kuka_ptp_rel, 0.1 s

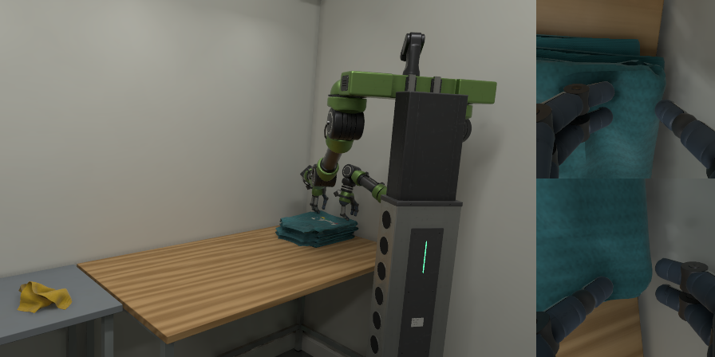R joints -20 25 83 16 -107 84, 609 -62 914, 25 -34 -91, 43 -80 42, 33, tips 0 -19 145, 12 31 147, -12 31 147. L joints -8 45 44 46 -58 111, 781 42 911, 17 -16 -97, 47 -85 22, 33, tips 0 32 145, 12 -17 146, -12 -17 147. Torso joints 660. Base. Camera -1483 868 1449, 96 -22 -16, -22 -97 5

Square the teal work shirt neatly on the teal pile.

R: PTP_REL {A1 -0.11, A2 0.22, A3 0.62, A4 0.08, A5 -0.78, A6 0.35}
R: GRIP(32.5)
L: PTP_REL {A1 0.06, A2 -0.31, A3 1.58, A4 -0.49, A5 -0.95, A6 0.99}
L: GRIP(32.1)
